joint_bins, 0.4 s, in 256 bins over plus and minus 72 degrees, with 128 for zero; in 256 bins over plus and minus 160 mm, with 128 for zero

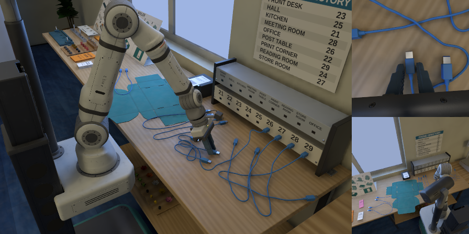R joints 21 15 134 -56 18 88, 449 -205 17, 23 -35 -91, -83 -55 0, 20. Torso joints 353. Base. Camera -147 -878 745, 45 71 -55, 84 -54 0

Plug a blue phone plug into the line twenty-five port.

128 128 128 127 128 129 0 128 128 128 128
